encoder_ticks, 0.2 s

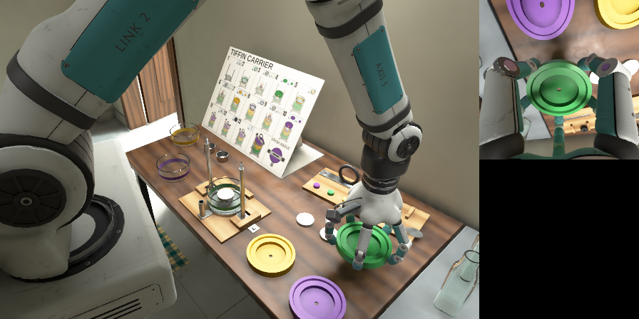R joints 6 40 109 0 31 -43, 557 -50 841, 0 0 -100, 80 60 0, 103, tips 0 -60 147, 56 -19 147, 35 48 147, -35 48 146, -56 -19 147. Torso joints 708. Base. Camera 132 -368 1384, 35 74 -57, 89 -45 -3
2113,2502,3290,2047,2396,1564,103,0,-60,147,56,-19,147,35,48,147,-35,48,146,-56,-19,147,708,0,0,2048

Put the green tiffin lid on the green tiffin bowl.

2100,2425,3314,2046,2453,1563,88,0,-46,145,32,-11,143,21,29,143,-21,30,143,-33,-10,143,708,0,0,2048
